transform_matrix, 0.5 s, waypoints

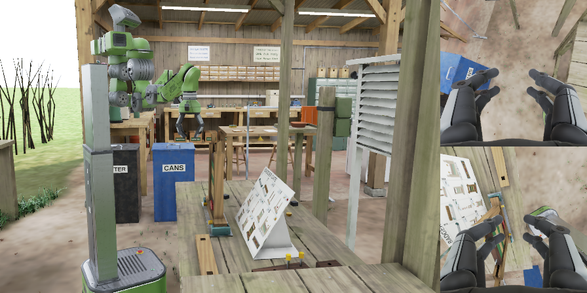R 141 -673 1147, 1 0 -100, -85 53 -1, 34, tips 19 -25 147, 18 25 147, -18 24 146, -18 -25 147. L 591 369 1208, 56 11 -82, -14 -96 -23, 50, tips 18 33 147, 18 -33 146, -18 -33 146, -18 33 146. Base. Camera -491 -2018 1364, 49 85 -18, 87 -50 1
right matrix: -0.531 -0.847 0.008 0.141 -0.847 0.531 0.001 -0.673 -0.005 -0.006 -1.000 1.147; gripper: 0.034; thumb: 0.019 -0.025 0.147; index: 0.018 0.025 0.147; middle: -0.018 0.024 0.146; ring: -0.018 -0.025 0.147
left matrix: 0.815 -0.141 0.562 0.591 -0.244 -0.963 0.113 0.369 0.525 -0.230 -0.819 1.208; gripper: 0.050; thumb: 0.018 0.033 0.147; index: 0.018 -0.033 0.146; middle: -0.018 -0.033 0.146; ring: -0.018 0.033 0.146
base: 0.000 0.000 0.000

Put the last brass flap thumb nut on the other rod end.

right matrix: -0.532 -0.847 0.010 0.140 -0.847 0.532 0.004 -0.677 -0.009 -0.006 -1.000 1.145; middle: -0.018 0.025 0.146; ring: -0.018 -0.024 0.147
left matrix: 0.815 -0.140 0.562 0.590 -0.246 -0.962 0.117 0.365 0.524 -0.234 -0.819 1.209; thumb: 0.018 0.033 0.146
base: -0.020 -0.066 -0.276
